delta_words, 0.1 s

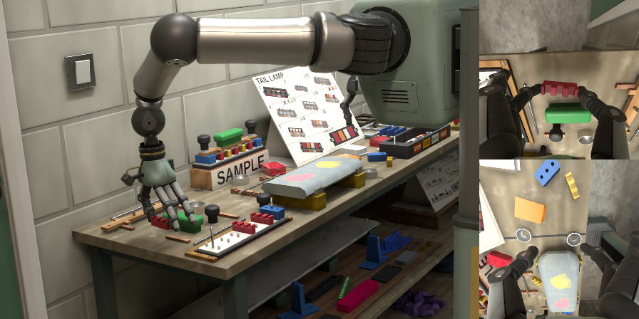R 342 428 2058, -1 100 0, 80 1 -59, 68, tips 0 -44 145, 23 102 129, 0 42 146, -23 103 129. L -219 524 1552, 3 100 -2, -72 4 69, 52, tips 0 37 145, 23 -82 143, 0 -33 146, -23 -87 141. Base. Camera 585, -2 25 97, 100 6 0

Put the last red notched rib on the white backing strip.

R right 0 open 1t500500500i500500501m500501500r500500499 L right 32 up 18 near 14 ccw 2 close 15t500483496i500504501m500525493r500504502 B500500500
